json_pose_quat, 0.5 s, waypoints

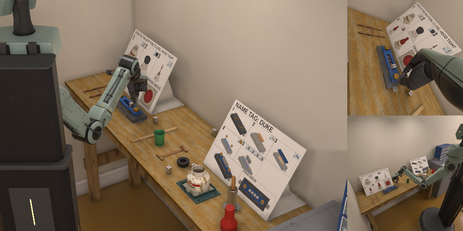R 664 -282 123, 0 1 -100, 96 -27 -1, 3, tips 20 42 148, 21 73 150, 8 54 76, -13 52 67. Base. Camera -1559 -460 1366, 86 0 -52, 0 -100 0
{"arm": {"position": [0.664, -0.282, 0.123], "rotation": [0.005, -0.796, -0.605, -0.001], "gripper": 0.003, "thumb": [0.020, 0.042, 0.148], "index": [0.021, 0.073, 0.150], "middle": [0.008, 0.054, 0.076], "ring": [-0.013, 0.052, 0.067]}, "base": [0.000, 0.000, 0.000]}

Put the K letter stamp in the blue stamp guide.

{"arm": {"position": [0.724, -0.256, 0.117], "rotation": [0.002, -0.933, -0.360, -0.001], "gripper": 0.000, "thumb": [0.022, 0.057, 0.143], "index": [0.023, 0.058, 0.145], "middle": [0.008, 0.053, 0.076], "ring": [-0.013, 0.051, 0.068]}}
